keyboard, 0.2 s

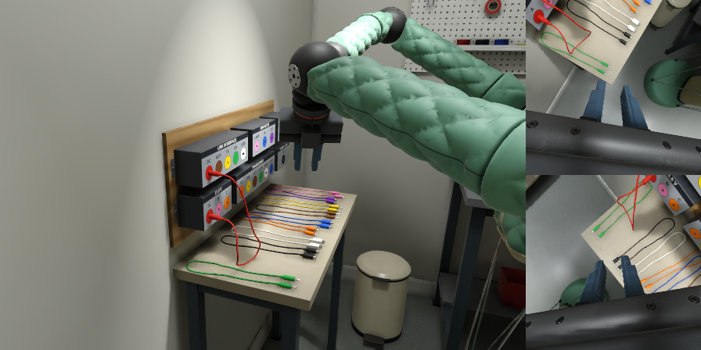R 106 208 940, -28 93 -24, -67 -1 74, 23. L 88 210 739, 1 89 46, 100 1 -4, 23. Base. Camera 1321, 0 30 95, 100 -1 0

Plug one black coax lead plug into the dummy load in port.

R> d43 f1 w26 q16 L> d20 f1 w34 k2 e15
